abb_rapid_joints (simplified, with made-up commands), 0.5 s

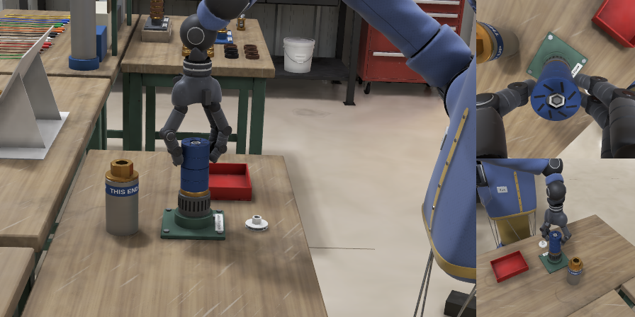R joints 130 7 -113 96 -67 37 -39, 711 121 174, 0 0 -100, -79 -61 0, 56, tips 0 -41 177, 15 37 178, -15 39 178. Torso joints 451. Camera 491 1727 750, 7 -94 -34, -99 -9 5
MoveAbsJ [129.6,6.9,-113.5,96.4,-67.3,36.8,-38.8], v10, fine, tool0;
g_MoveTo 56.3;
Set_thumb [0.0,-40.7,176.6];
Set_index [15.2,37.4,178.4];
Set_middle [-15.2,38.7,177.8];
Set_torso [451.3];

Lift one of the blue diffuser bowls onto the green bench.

MoveAbsJ [132.9,6.6,-112.6,93.8,-70.0,41.1,-41.6], v150, fine, tool0;
g_MoveTo 38.4;
Set_thumb [0.0,-25.7,173.5];
Set_index [15.2,27.5,176.0];
Set_middle [-15.2,28.2,175.9];
